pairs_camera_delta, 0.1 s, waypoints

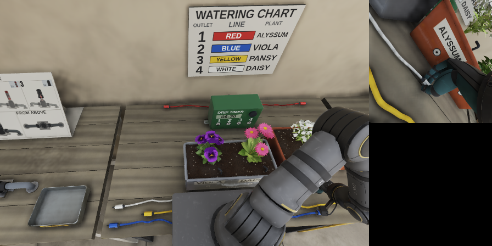R 499 248 694, 15 53 83, -12 -83 55, 11, tips 12 24 104, 20 48 105, 6 48 105. Base. Head -3 53. Camera 1558, 0 -60 -80

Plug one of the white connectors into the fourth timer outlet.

position x=+0 y=+0 z=+0 rotation rx=+0.1 ry=+0.0 rz=+0.1 grip=-11 thumb thumb_x=+2 thumb_y=+21 thumb_z=-7 index index_x=-2 index_y=-8 index_z=-4 middle middle_x=-1 middle_y=-7 middle_z=-4 | base forward=+0 left=+0 turn_left=+0.0 | head pan=-0.5 tilt=-0.4
